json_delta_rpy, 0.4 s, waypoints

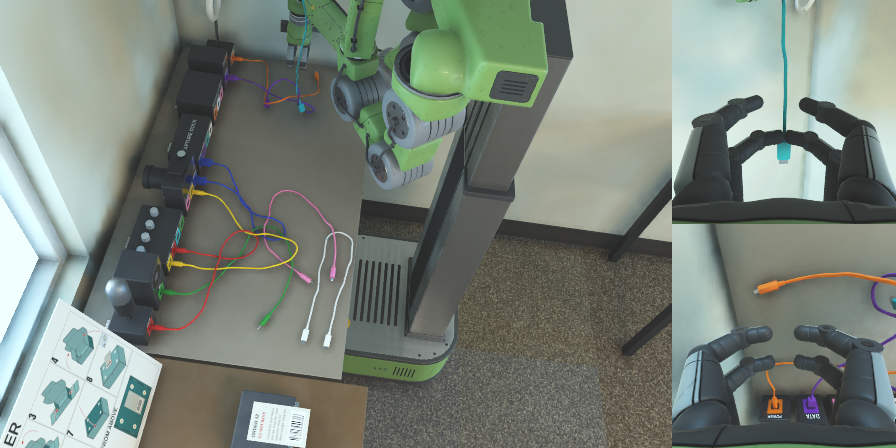R 379 -391 74, 0 0 -100, 0 100 0, 20, tips 18 -18 131, 18 18 131, -18 18 130, -18 -18 130. L 344 -165 623, 56 -77 -31, 81 59 -1, 38, tips 19 23 142, 18 -31 146, -18 -7 132, -18 8 132. Base. Camera 206 1019 1337, 0 -57 -82, -99 -11 8

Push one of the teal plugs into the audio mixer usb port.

{"right": {"position": {"x": 0.3, "y": -0.2, "z": 0.0}, "rotation": {"roll": -0.1, "pitch": 0.0, "yaw": 0.0}, "thumb": {"thumb_x": 0.0, "thumb_y": 0.8, "thumb_z": -0.7}, "index": {"index_x": 0.0, "index_y": 0.9, "index_z": -0.3}, "middle": {"middle_x": 0.0, "middle_y": 0.3, "middle_z": 0.1}, "ring": {"ring_x": 0.0, "ring_y": -0.3, "ring_z": 0.1}}, "left": {"position": {"x": 1.2, "y": 0.5, "z": -25.0}, "rotation": {"roll": 0.1, "pitch": 0.1, "yaw": 0.0}, "grip": 0.31, "index": {"index_x": 0.0, "index_y": 0.2, "index_z": -0.3}, "middle": {"middle_x": 0.0, "middle_y": 7.9, "middle_z": -4.6}, "ring": {"ring_x": 0.0, "ring_y": -8.3, "ring_z": -4.8}}, "base": {"forward": 0.1, "left": 0.0, "turn_left": 0.0}}
